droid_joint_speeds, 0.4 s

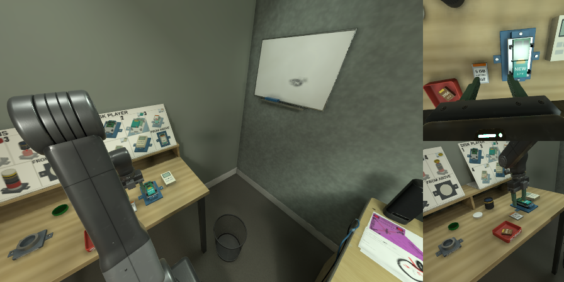R joints -4 33 95 0 52 5, 512 -34 76, 0 -1 -100, -2 -100 1, 62. Torso joints 373. Camera -97 -54 659, 69 -52 -51, -60 -80 0

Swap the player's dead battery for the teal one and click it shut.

[-0.19, 0.13, 0.12, 0.00, -0.25, 0.19, 0.44, 0.000]
